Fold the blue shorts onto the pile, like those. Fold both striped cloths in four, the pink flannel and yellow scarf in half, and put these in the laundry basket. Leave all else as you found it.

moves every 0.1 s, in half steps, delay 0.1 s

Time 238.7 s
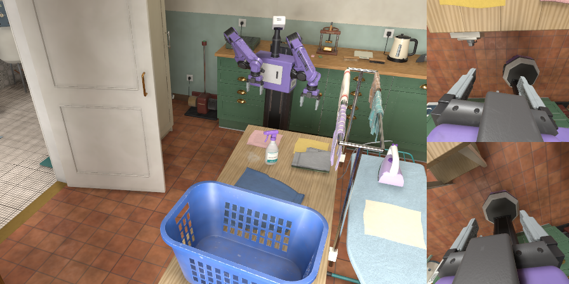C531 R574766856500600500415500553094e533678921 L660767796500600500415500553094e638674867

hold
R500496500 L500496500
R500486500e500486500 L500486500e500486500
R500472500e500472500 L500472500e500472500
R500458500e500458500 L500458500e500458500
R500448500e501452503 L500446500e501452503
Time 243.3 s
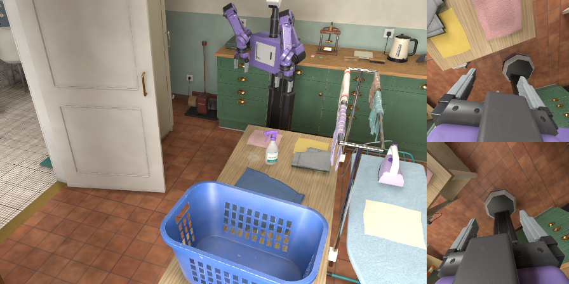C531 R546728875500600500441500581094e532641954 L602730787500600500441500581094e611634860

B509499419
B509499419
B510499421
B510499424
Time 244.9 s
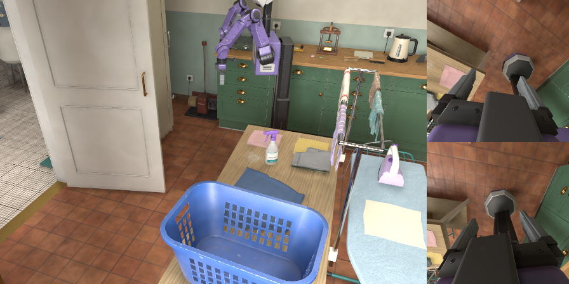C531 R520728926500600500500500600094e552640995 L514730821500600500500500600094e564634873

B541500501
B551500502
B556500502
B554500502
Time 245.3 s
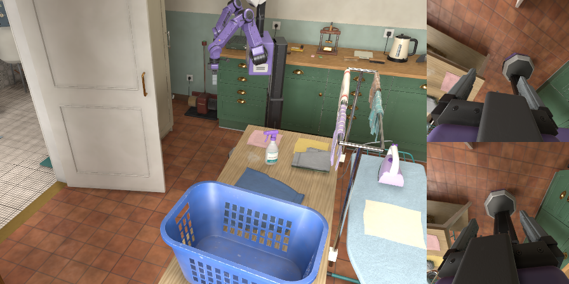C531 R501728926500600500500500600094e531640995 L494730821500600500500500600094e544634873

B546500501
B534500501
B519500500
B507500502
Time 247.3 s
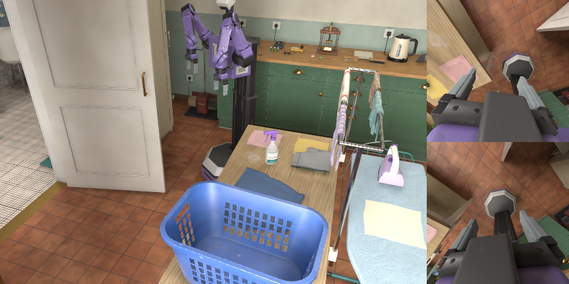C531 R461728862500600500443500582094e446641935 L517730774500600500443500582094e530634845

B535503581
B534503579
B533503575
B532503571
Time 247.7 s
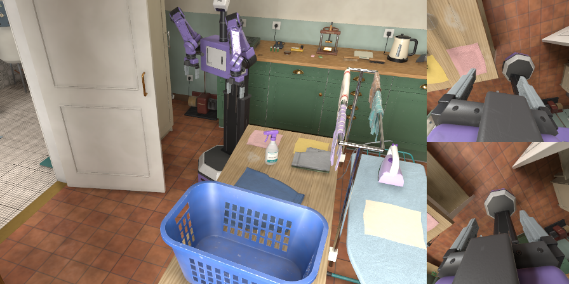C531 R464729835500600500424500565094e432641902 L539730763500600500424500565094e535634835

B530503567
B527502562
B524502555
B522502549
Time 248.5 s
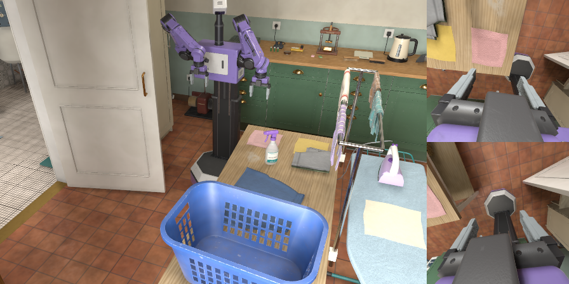C531 R477729802500600500407500538094e426641858 L572730757500600500407500538094e544634825

B505501513
R498500504 L497498501
hold
L499498502
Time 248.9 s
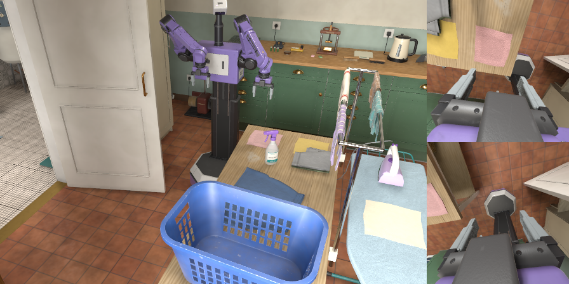C531 R479729799500600500406500535094e425641855 L575730757500600500406500535094e544634824

hold
hold
hold
hold
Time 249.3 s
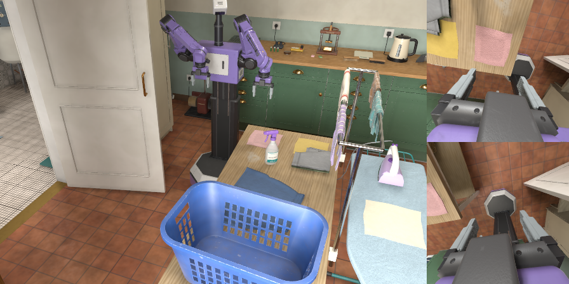C531 R479729799500600500406500535094e425640855 L575730757500600500406500535094e544634824

L499500502
hold
hold
hold
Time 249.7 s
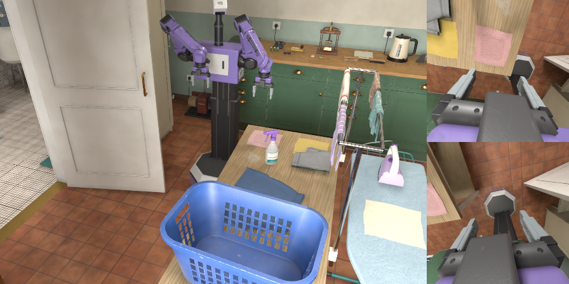C531 R479729799500600500406500535094e425640855 L575730758500600500406500535094e544634824

B502500500
B512500500
B527500500
B541500496
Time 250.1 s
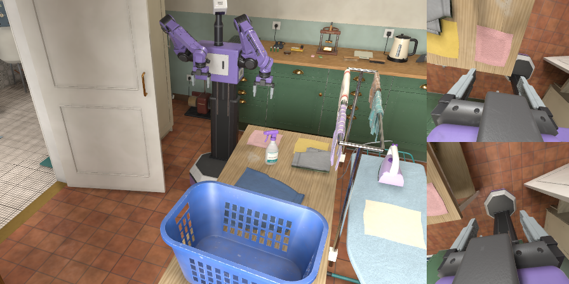C531 R479728796500600499406500533094e424640848 L576729755500600499406500533094e544634820

B549499492
B550499493
B544499495
B531499496
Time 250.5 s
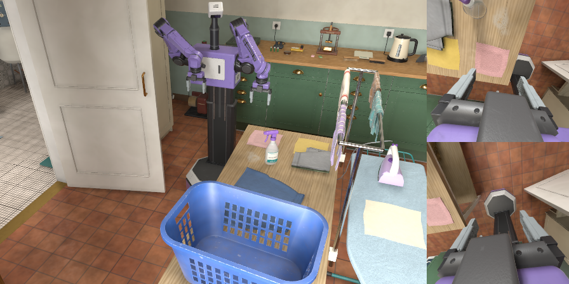C531 R471729773500600501406500534094e417641829 L567730732500600501406500534094e536634800

B514499496
hold
B499499501
B501499503
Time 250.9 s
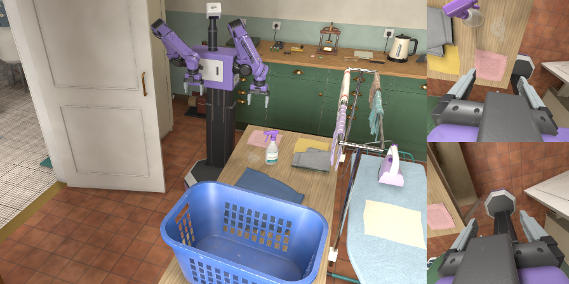C531 R469728772500600500406500535094e415641827 L565729730500600500406500535094e534634796

B503499503
B505499502
B506499501
B506499501
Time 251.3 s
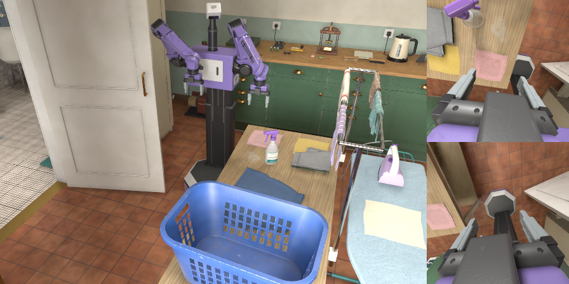C531 R469729769500600500406500534094e415641825 L565730728500600500406500535094e534634795

B506499501
B507499500
B508499500
B509499500
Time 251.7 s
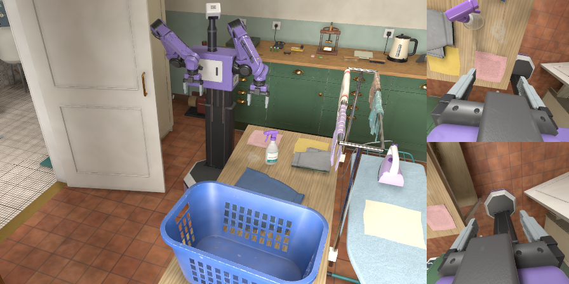C531 R468728767500600500406500534094e414640822 L564730726500600500406500535094e533634792

B509499501
B509499501
B510499501
B511499501
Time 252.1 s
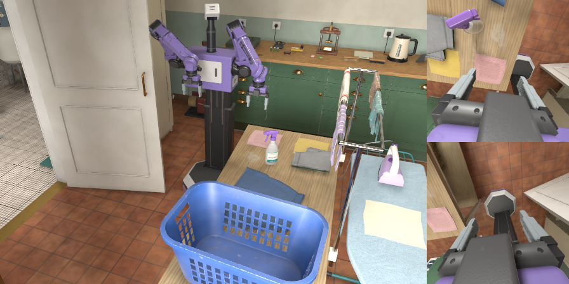C531 R466729763500600500406500534094e412641818 L563730722500600500406500535094e532634788

B511499501
B510499502
B510499502
B511499501
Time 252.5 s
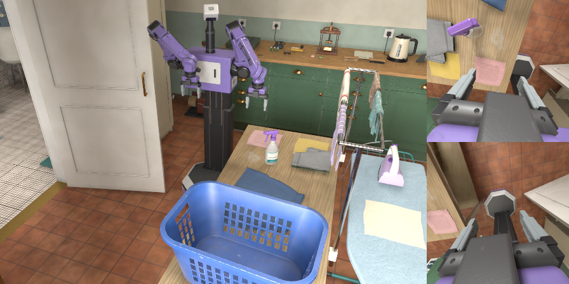C531 R465729758500600500406500534094e411641814 L561730717500600500406500534094e530634784

B511499501
B511499501
B510499501
B510499501
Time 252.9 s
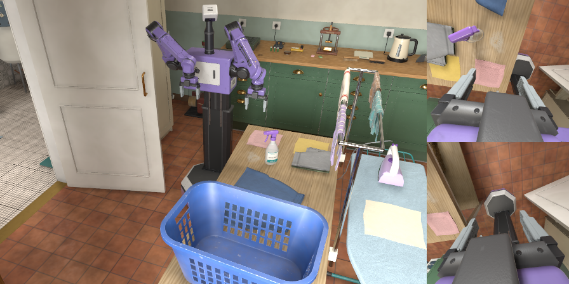C531 R463729754500600500406500534094e409640809 L559730713500600500406500534094e529634780

B510499501
B509499501
B508499501
B508499501
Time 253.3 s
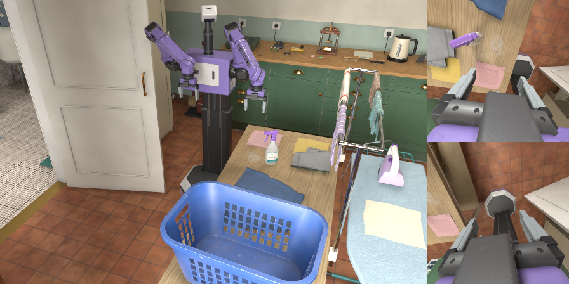C531 R462729750500600500406500534094e408641806 L558730709500600500406500534094e527634776

B507499500
B506499500
B506499500
B505499500
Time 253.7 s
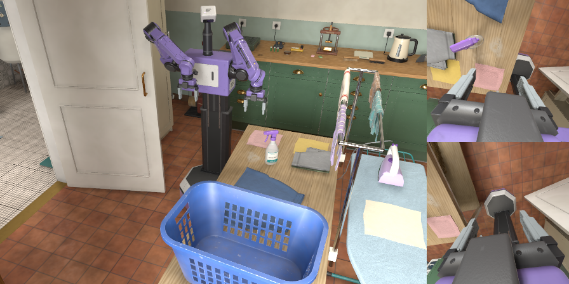C531 R461729748500600500406500534094e407641803 L558730707500600500406500534094e526634773

B504499500
B503499500
B502499499
B501499499
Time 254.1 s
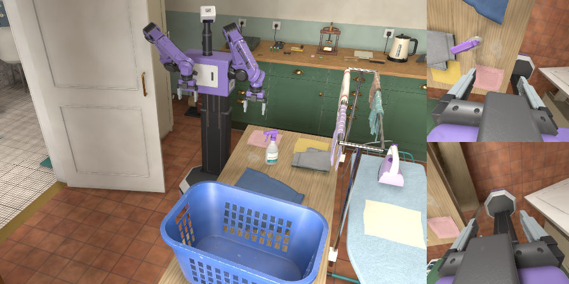C531 R461729746500600500406500534094e407641801 L557730705500600500406500534094e526634772

hold
hold
B500500500
hold
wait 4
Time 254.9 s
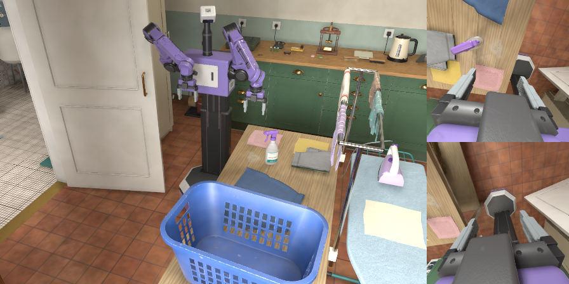C531 R461729746500600500406500534094e407640801 L557730705500600500406500534094e526634772

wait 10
B500500494
B500500483
B500500476
B501500479
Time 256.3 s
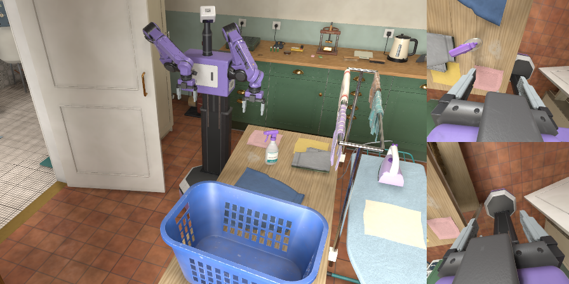C531 R459729748500600500407500537094e406640804 L554730704500600500407500537094e524634772

B505500487
B511500494
B518500496
B527500495
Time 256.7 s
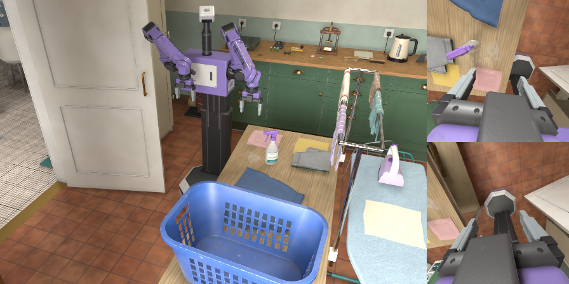C531 R458728747500600500407500537094e405640803 L553729703500600500407500537094e523634770

B536500491
B546500484
B547501498
B548501508
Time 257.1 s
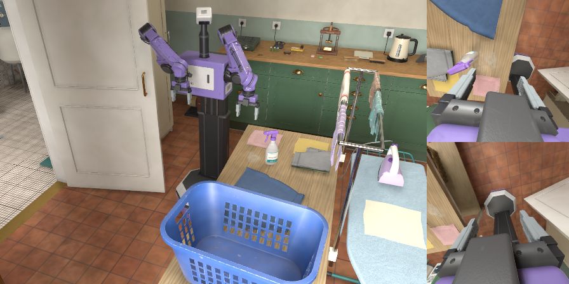C531 R450728734500600500408500539094e400640794 L544729688500600500408500539094e517634758

B551502508
B555502507
B559502505
B564502502
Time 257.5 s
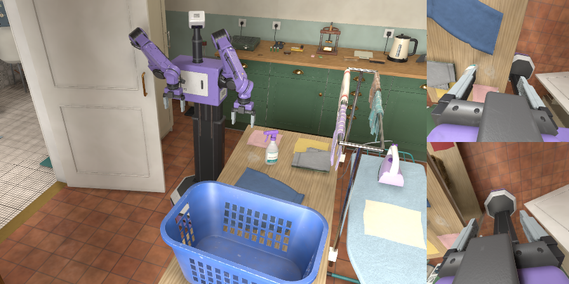C531 R442728708500600500407500537094e389640764 L537729664500600500407500537094e507634731

B568501501
B570501500
B572501502
B572501503
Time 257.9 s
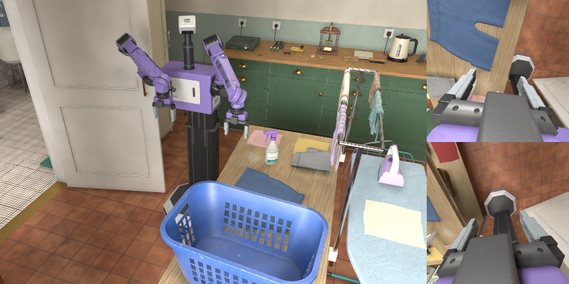C531 R430729678500600500407500536094e378641735 L526730635500600500407500536094e497634703

B572501502
B570501501
B569501501
B566501501
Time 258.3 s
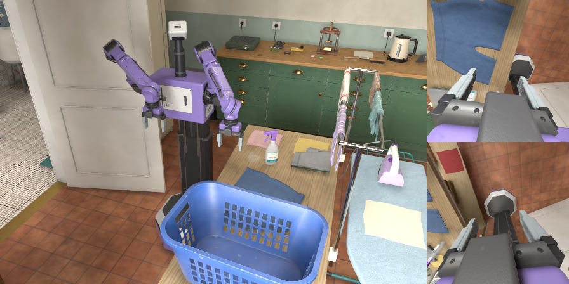C531 R422729653500600500406500535094e370640713 L518730611500600500406500535094e489634681

B562501502
B558501501
B553500500
B548500500
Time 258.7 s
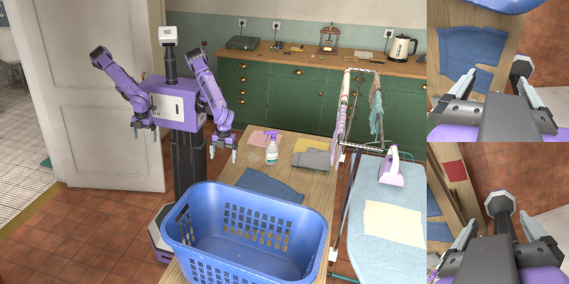C531 R413729625500600500406500534094e358641681 L509730584500600500406500534094e478634651

B542500501
B536500501
B529500500
B521500500
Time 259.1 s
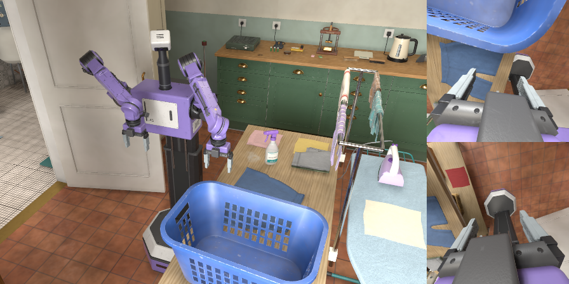C531 R407729610500600500406500534094e353641665 L504730569500600500406500534094e472634636

B514500499
B507500500
B502500504
B500500514
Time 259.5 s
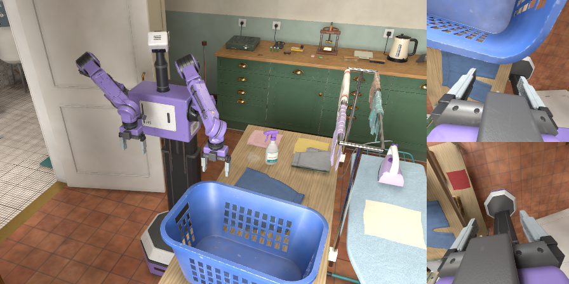C531 R406729606500600500406500534094e352641662 L502730565500600500406500534094e471634632

B501500526
B502500537
L503502497 B503500545
R503500497 L503502499 B504500554
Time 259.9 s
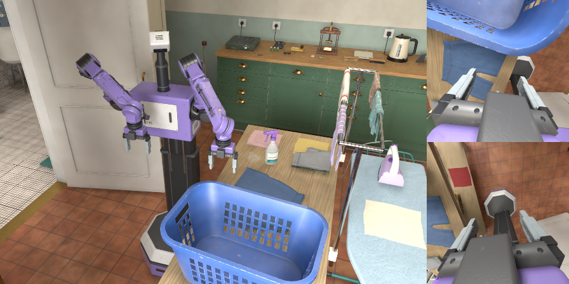C531 R414729603500600500403500525094e355640652 L514730571500600500403500525094e476634635

B505500561
L503500503 B505500567
B505500572
B505501576
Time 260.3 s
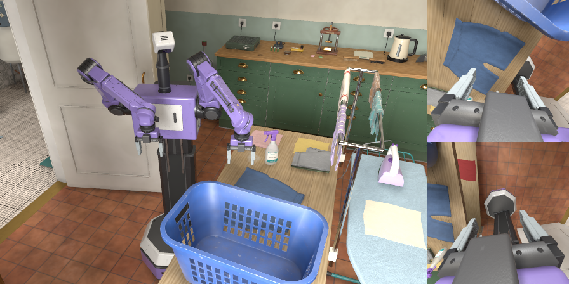C531 R431729597500600500400500505094e364640634 L536730587500600500400500505094e486634641

B505501579
B505501579
B505501578
B505501575
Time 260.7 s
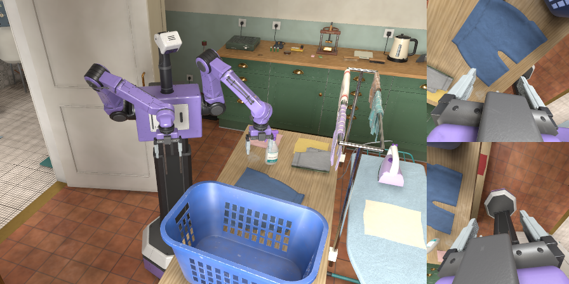C531 R453729596500600500402500481094e378640615 L557730610500600500402500481094e496634651

B505501572
B505501566
B504501559
L498498499 B503501551
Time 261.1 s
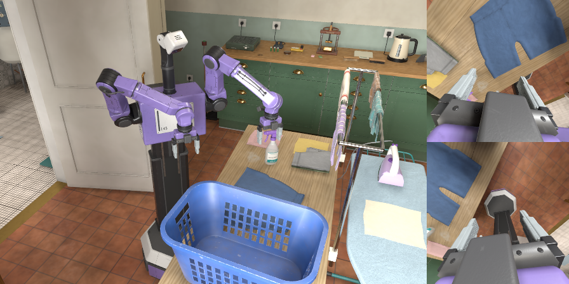C531 R471729598500600500408500462094e394640602 L570730633500600500408500462094e502634661

B502501543
L498498499 B502501533
B501500522
R496500498 L499500497 B501500511
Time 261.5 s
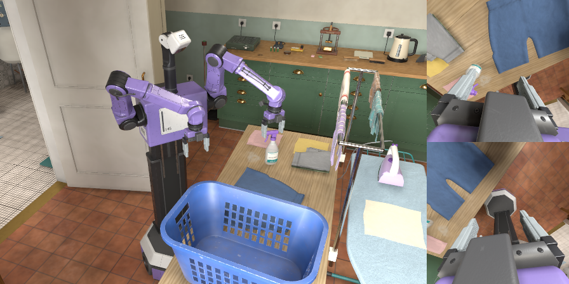C531 R480728601500600500412500453094e402640598 L575730646500600500412500453094e504634666

L497500497
hold
hold
hold
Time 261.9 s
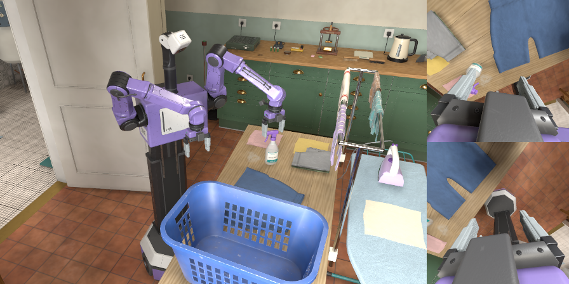C531 R480729601500600500412500452094e403640597 L575730646500600500412500452094e504634667

hold
hold
hold
hold
R500504500 L500504500
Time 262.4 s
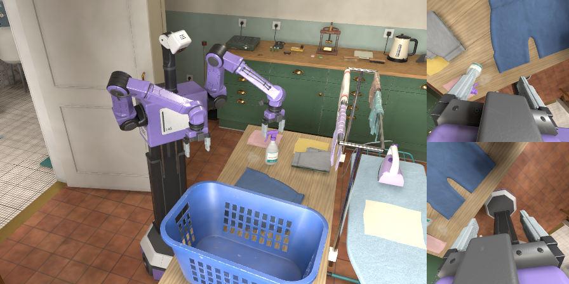C531 R480728601500600500412500452094e403640597 L575730646500600500412500452094e504634667

R500516500e500516500 L500516500e500516500
R500534500e500534500 L500534500e500534500
R500550500e500548500 L500550500e500548500
R500560500e503552499 L500560500e503552497
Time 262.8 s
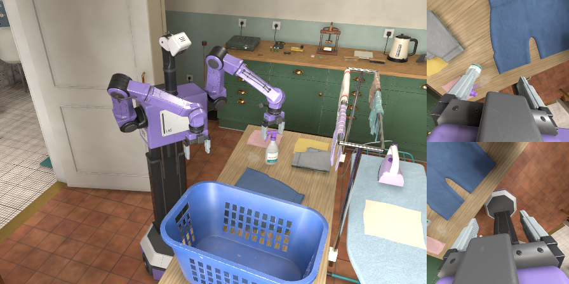C531 R480734601500600500412500452094e404646597 L575735647500600500412500452094e504639667

R500560500e503552499 L500560500e503550497
R500552500e500550500 L500552500e500550500
R500546500e497548501 L500546500e499548502
R499546502e498548499 L500546500e499548502
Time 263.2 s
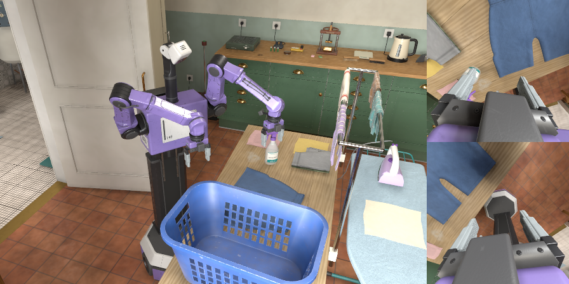C531 R480745601500600500412500452094e404655597 L575746647500600500412500452094e505649667

R499548502e500548500 L500548500e500548500
R500544500e497548501 L500544500e497548501
R500534500e495546502 L500534500e492546503
hold
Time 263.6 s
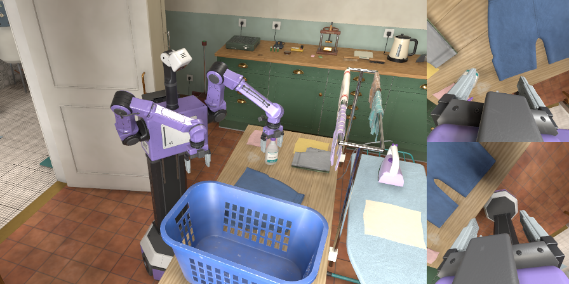C531 R481753601500600500412500452094e404664597 L575754646500600500412500452094e505658667

hold
hold
R500502500
hold
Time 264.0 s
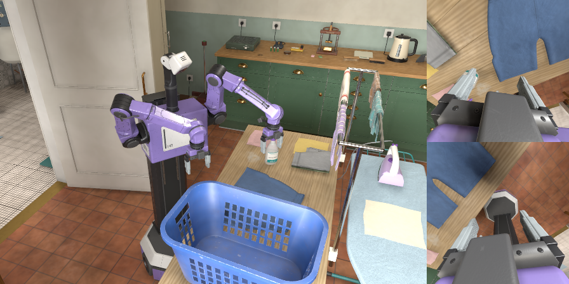C531 R480753601500600500412500452094e403665597 L575755647500600500412500452094e504659667

L500502500
R500500500500500500496 L499502493500500500496
R501502498497494497500 L499502460497494497500
R506502496493488492496 L498502422494488493495
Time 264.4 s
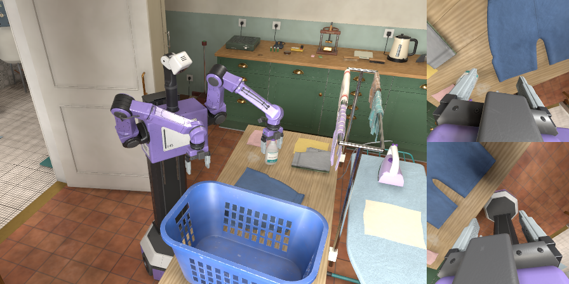C531 R481753601501600500413500451090e403665597 L575755644501600500413500451090e504659666

R509506491491484491500 L498506395493484492500
R510508487490482489495 L498510385493482492495
R513512486490482489500 L501514384491482491500e515516472
R516516485488480488494 L502518382489480491494e525514479
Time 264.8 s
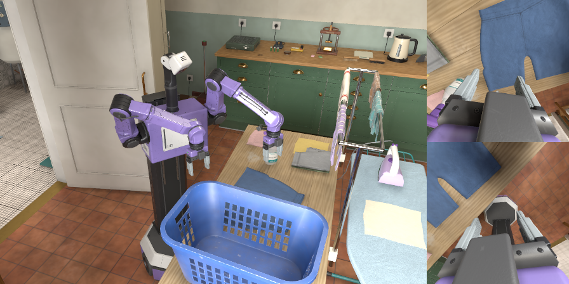C531 R482755599508600494419502441081e402666596 L575757624506600496419503442081e504663659

R517522482488480488500 L502522380487480490500e532516477
R519526478486478487494 L503528378487478490494e531524466
R520530472486478487500 L504534376488478488500e530532459
R521536468487476485494 L506538377488476488494e528540453
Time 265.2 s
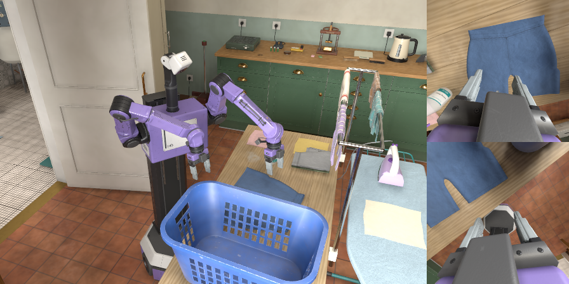C531 R486760595517598487428503431069e403667594 L575761602514599490428503431069e510667653

R525540465487476485500 L506544382486476487500e529544452
R526544463485476484494 L508546387486474487494e529550452
R527546464485476484500 L510550397486474487500e525554450
R527550462485476484494 L511552404486476487494e517562448
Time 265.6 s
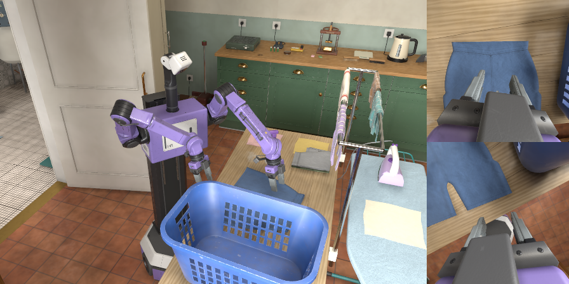C531 R491768589529594482440503420057e405670591 L576770581523596486441503420057e515677644

R527550462487476485500 L512552413486476487500e514564449
R527552462486478487497 L512552422488478488500e515566454
R527554462489484491500 L514552432491484491500
R527558460494490495500 L514556440494492495495
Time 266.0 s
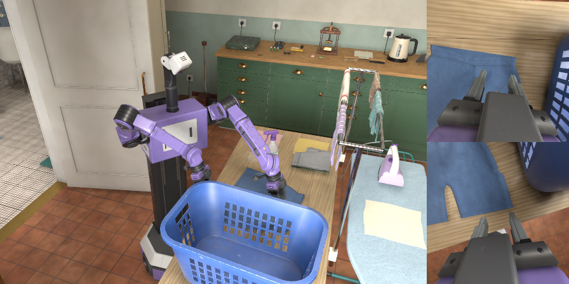C531 R496777581539590479452500412048e410674587 L578780565532593484452501412051e518689635

R528566458e539544472 L516560450
R527572455499500497496e543552469 L516566457
R525578454 L513568462
R525574456 L512564468
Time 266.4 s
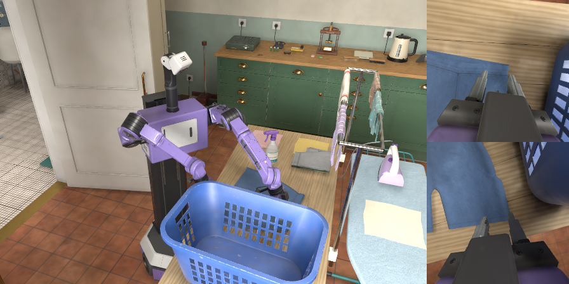C531 R501791573540589479454500411044e418684582 L581792557533593483454500411046e522703629

R518550471500500500500 L508542482
L505520494
hold
hold
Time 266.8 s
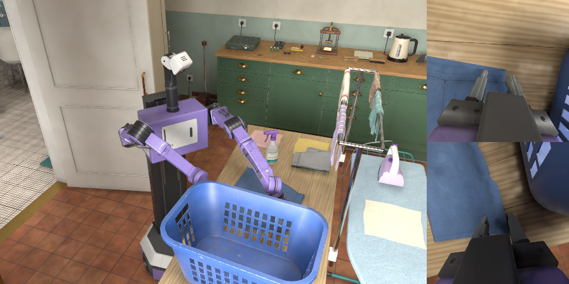C531 R503797570540589479454500411044e422689580 L582797554533593483453500411046e524710628

hold
R496510498500500500504 L496508498500500500503
R495518497500500500505 L494518499
R494524499 L493524501
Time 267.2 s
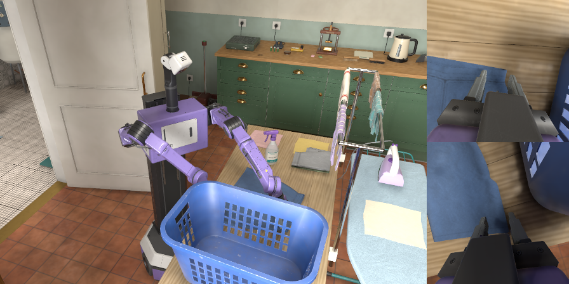C531 R503799569540589479454500411049e422689580 L581799554533593483453500412049e524710628

R496524500 L495524502
R497522501 L497522501
R499518502 L498518499
R500510500 L500512500
